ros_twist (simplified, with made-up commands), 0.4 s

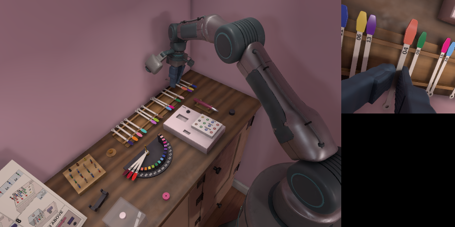R 706 -206 65, 0 22 -98, -3 98 22, 7. Camera 112 413 768, 49 -48 -73, -74 -67 -6

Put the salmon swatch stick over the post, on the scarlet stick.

twist: {linear: {x: -0.106, y: 0.160, z: 0.136}, angular: {x: 0.00, y: -0.01, z: -0.46}}
gripper: {position: 0.004}
